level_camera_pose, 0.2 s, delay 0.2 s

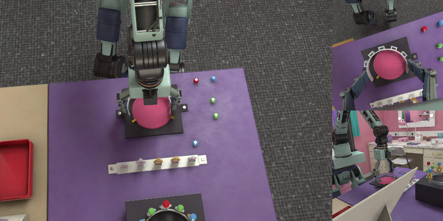R -5 907 381, 0 100 0, 100 0 8, 120. Camera 947, 4 93 38, 100 -4 0
R499727345500600500600500508120

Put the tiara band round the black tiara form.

R501728345500600500599500512111
